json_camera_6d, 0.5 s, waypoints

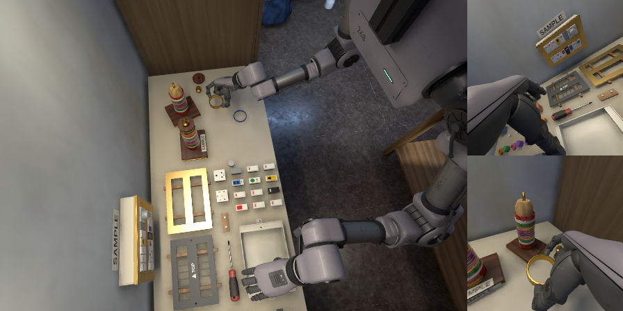R -70 -226 1108, -30 66 69, -72 -64 29, 35, tips 15 12 115, 24 80 115, 5 44 65, -12 42 57, -27 39 53. L 88 317 739, 0 36 93, 95 -28 11, 96, tips 15 12 123, 26 -105 124, 5 -106 125, -16 -106 122, -40 -102 103. Base. Camera 1062, 0 -36 -93
{"right": {"position": [-0.070, -0.226, 1.108], "rotation": [-0.629, 0.408, -0.661, -0.716, -0.635, 0.289], "gripper": 0.035, "thumb": [0.015, 0.012, 0.115], "index": [0.024, 0.080, 0.115], "middle": [0.005, 0.044, 0.065], "ring": [-0.012, 0.042, 0.057], "little": [-0.027, 0.039, 0.053]}, "left": {"position": [0.088, 0.317, 0.739], "rotation": [-0.302, -0.890, 0.342, 0.953, -0.283, 0.105], "gripper": 0.096, "thumb": [0.015, 0.012, 0.123], "index": [0.026, -0.105, 0.124], "middle": [0.005, -0.106, 0.125], "ring": [-0.016, -0.106, 0.122], "little": [-0.040, -0.102, 0.103]}, "base": [0.000, 0.000, 0.000]}

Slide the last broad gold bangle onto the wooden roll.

{"right": {"position": [-0.136, -0.279, 1.020], "rotation": [-0.499, 0.497, -0.710, -0.834, -0.499, 0.237], "gripper": 0.020, "thumb": [0.016, 0.021, 0.114], "index": [0.024, 0.072, 0.113], "middle": [0.005, 0.045, 0.063], "ring": [-0.012, 0.043, 0.056], "little": [-0.027, 0.040, 0.051]}, "left": {"position": [0.088, 0.317, 0.739], "rotation": [-0.302, -0.890, 0.343, 0.953, -0.283, 0.106], "gripper": 0.096, "thumb": [0.015, 0.012, 0.123], "index": [0.026, -0.105, 0.124], "middle": [0.005, -0.106, 0.125], "ring": [-0.016, -0.106, 0.122], "little": [-0.040, -0.102, 0.103]}, "base": [0.000, 0.000, 0.000]}
